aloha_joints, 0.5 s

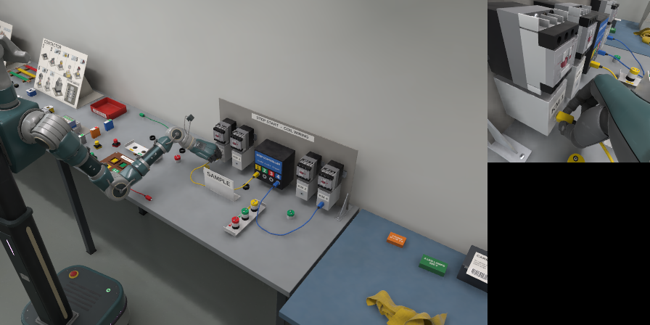R joints 19 16 19 88 -29 -70 81, 574 -511 79, 50 -18 -84, -6 -98 17, 2, tips 14 34 123, 16 58 126, 7 45 62, -10 43 56, -22 42 51. Torso joints 723. Base. Camera -795 -1334 1255, 71 36 -61, 44 -90 -2
[0.328, 0.278, 0.324, 1.544, -0.499, -1.218, 1.422, 0.02, 0.014, 0.034, 0.123, 0.016, 0.058, 0.126, 0.007, 0.045, 0.062, -0.010, 0.043, 0.056, -0.022, 0.042, 0.051, 0.723, 0.000, 0.000, 0.000]

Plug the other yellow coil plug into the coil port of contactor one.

[0.339, 0.270, 0.314, 1.518, -0.503, -1.194, 1.435, 0.00, 0.019, 0.060, 0.112, 0.022, 0.027, 0.109, 0.007, 0.045, 0.062, -0.010, 0.043, 0.055, -0.022, 0.042, 0.051, 0.723, 0.000, 0.000, 0.000]
